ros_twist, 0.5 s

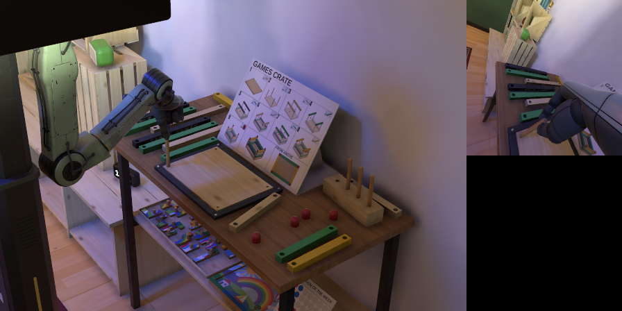R 445 123 142, 3 1 -100, 72 69 3, 0, tips 17 44 149, 23 69 151, 8 54 84, -14 51 75. Base. Camera -605 -1615 1289, 51 68 -52, 80 -60 0

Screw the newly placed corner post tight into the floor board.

twist: {linear: {x: 0.000, y: 0.000, z: 0.000}, angular: {x: 0.00, y: 0.00, z: 0.00}}
gripper: {position: 0.005}
thumb: {thumb_x: -0.012, thumb_y: -0.027, thumb_z: 0.004}
index: {index_x: 0.002, index_y: 0.026, index_z: 0.004}
middle: {middle_x: 0.000, middle_y: 0.000, middle_z: 0.000}
ring: {ring_x: 0.000, ring_y: 0.000, ring_z: 0.000}
cmd_vel: {linear: {x: 0.000, y: 0.000}, angular: {z: 0.000}}
